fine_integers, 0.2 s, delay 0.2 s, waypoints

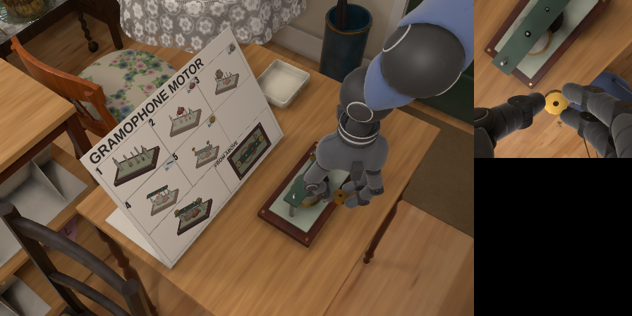R 544 7 161, 1 0 -100, -72 -70 -1, 17, tips 0 -20 176, 15 19 178, -15 19 178. Base. Camera 361 431 882, 42 -40 -81, -73 -69 -4
54367,670,16087,-28941,12212,-209,1678,0,-2013,17636,1517,1907,17831,-1517,1922,17790,0,0,0

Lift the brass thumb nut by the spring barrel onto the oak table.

50897,-552,9031,-26808,16537,-72,268,0,-1230,17368,1517,1253,17603,-1517,1330,17616,-21,3,1
